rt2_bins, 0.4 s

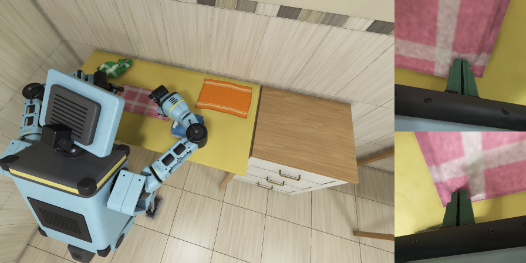R 548 -183 839, 1 -1 -100, 100 -1 1, 2. L 551 168 836, 0 0 -100, -100 1 0, 1. Base. Camera 50 -520 1787, 41 12 -90, 26 -96 -1

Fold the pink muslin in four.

0 122 127 127 127 128 128 202 122 128 128 128 127 128 201 128 128 128
